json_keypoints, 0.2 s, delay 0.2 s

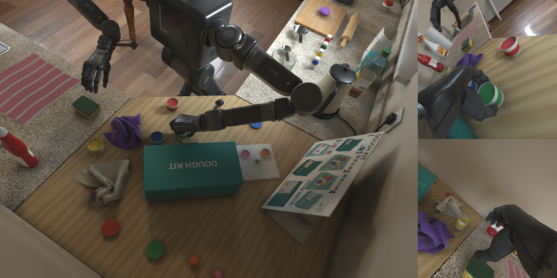R 377 -77 154, 48 28 -83, 72 42 56, 72, tips 15 3 124, 21 91 125, 4 91 125, -12 91 122, -28 92 108. L 233 235 37, 4 -10 -99, -32 94 -11, 44, tips 15 -16 124, 24 -75 125, 7 -75 125, -10 -42 56, -22 -42 51. Base. Camera 696 642 988, -46 -27 -85, -67 74 12
{"right": {"points": [319.5, -110.8, 253.7, 343.8, -96.0, 128.2, 410.1, -57.3, 179.7], "thumb": [14.5, 3.3, 124.3], "index": [21.1, 90.8, 125.4], "middle": [3.6, 90.8, 124.9], "ring": [-12.5, 91.3, 121.8], "little": [-27.7, 92.3, 108.1]}, "left": {"points": [227.9, 246.7, 156.4, 222.6, 265.2, 33.7, 243.0, 204.5, 40.5], "thumb": [15.2, -15.8, 124.2], "index": [23.7, -75.3, 125.2], "middle": [6.6, -75.2, 125.2], "ring": [-10.1, -42.2, 56.2], "little": [-21.8, -41.8, 51.2]}, "base": [0.0, 0.0, 0.000]}

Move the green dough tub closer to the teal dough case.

{"right": {"points": [319.8, -110.7, 253.5, 344.0, -95.9, 128.0, 410.5, -57.2, 179.6], "thumb": [14.6, 3.0, 124.3], "index": [21.1, 91.0, 125.4], "middle": [3.7, 91.0, 125.0], "ring": [-12.4, 91.5, 121.8], "little": [-27.6, 92.6, 108.3]}, "left": {"points": [228.1, 247.2, 152.7, 225.2, 258.8, 30.8, 241.0, 212.0, 36.0], "thumb": [16.1, -27.5, 122.5], "index": [22.9, -68.6, 124.2], "middle": [6.5, -69.6, 123.3], "ring": [-10.6, -41.7, 56.7], "little": [-21.1, -40.9, 51.8]}}
